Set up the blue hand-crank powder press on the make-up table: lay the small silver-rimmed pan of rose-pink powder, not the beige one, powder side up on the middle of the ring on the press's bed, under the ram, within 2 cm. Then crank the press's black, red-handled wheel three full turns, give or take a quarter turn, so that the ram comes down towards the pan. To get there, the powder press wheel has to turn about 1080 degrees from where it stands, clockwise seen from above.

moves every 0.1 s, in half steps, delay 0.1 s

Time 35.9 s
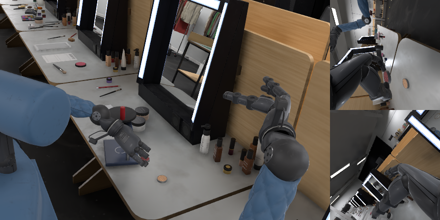C528 R552579423445496583583497555096t517487622i529606623m506607625r482607621e531654350 L495682497569569522458513590018t517478608i526431609m506456566r487458558e381638524

L496498500t501498499i500503500m500500501
Lr500500501
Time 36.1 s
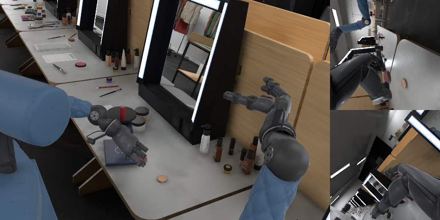C528 R552579423445496583583497555096t517487622i529606623m506607625r482607621e531654350 L494683497569569521459514590018t517478608i526431609m506456566r487458558e379638524

Lm500500502r500500502
Lm500500502
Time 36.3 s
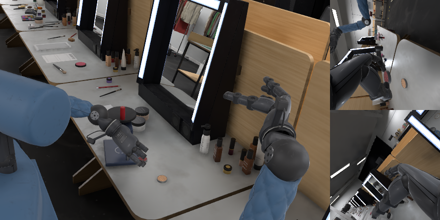C528 R552579423445496583583497555096t517487622i529606623m506607625r482607621e531654350 L494683497569569521459513590018t517478608i526431609m506456566r487458559e378638524

hold
L501498498
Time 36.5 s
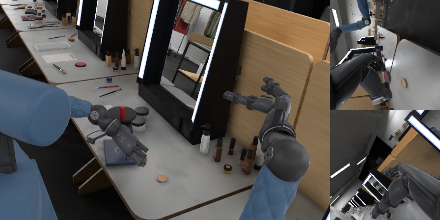C528 R552579423445496583583497555096t517487622i529606623m506607625r482607621e531654350 L494682497569569521459514590018t517478608i526431609m506456568r487458560e378638524

L502498497
hold
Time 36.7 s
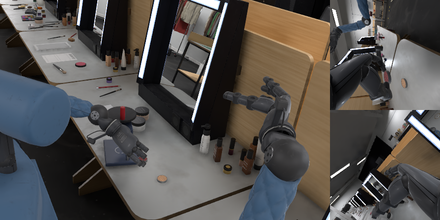C528 R552579423445496583583497555096t517487622i529606623m506607625r482607621e531654350 L494683497569569521459513590018t517478608i526431609m506456568r487458560e379638524

hold
hold
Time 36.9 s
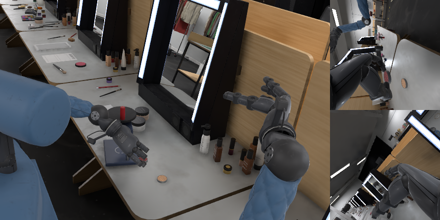C528 R552579423445496583583497555096t517487622i529606623m506607625r482607621e531654350 L494683497569569521459514590018t517478608i526431609m506456568r487458560e379638524

L482500503
L464506509
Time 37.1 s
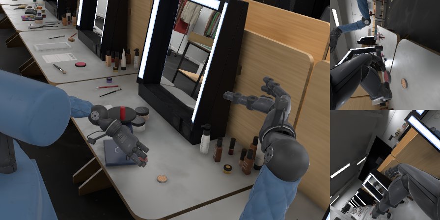C528 R552579423445496583583497555096t517487622i529606623m506607625r482607621e531654350 L494683497569569521459513590018t517478608i526431609m506456568r487458560e379638524

L447514519500502500500
L433522527
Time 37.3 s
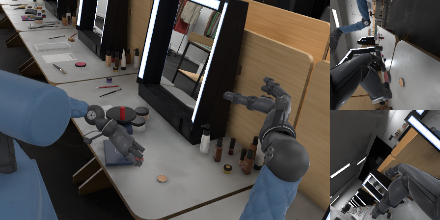C528 R552579423445496583583497555096t517487622i529606623m506607625r482607621e531654350 L489684499569569521459514590018t517478608i526431609m506456568r487458560e375639523

L426526535500502500500
L426526542500504500500
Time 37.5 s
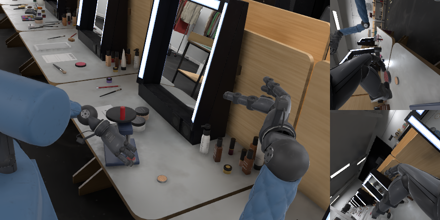C528 R552579423445496583583497555096t517487622i529606623m506607625r482607621e531654350 L481687503569569520460514591018t517478608i526431609m506456568r487458560e368639521

L431524550502508501500
L435522554502512501500
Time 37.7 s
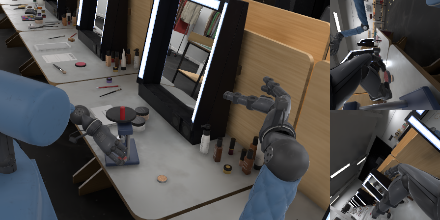C528 R552579423445496583583497555096t517487622i529606623m506607625r482607621e531654350 L474690508570569519462514591018t517478608i526431609m506456568r487458560e361639518

L442520563500516500500
L448516572500522500500
